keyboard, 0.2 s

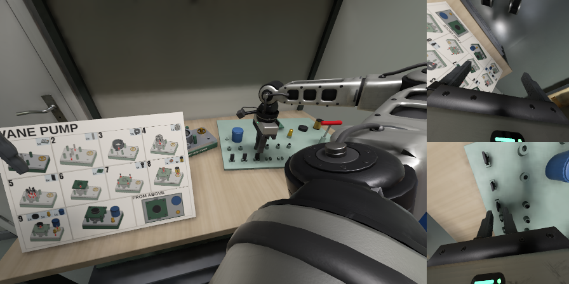R 175 356 456, 0 100 0, -5 0 100, 22. L -309 149 104, 0 100 0, -62 0 -79, 110. Base. Head -52 36. Camera 437, 0 59 81, 100 0 0

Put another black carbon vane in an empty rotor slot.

R> d1 f16
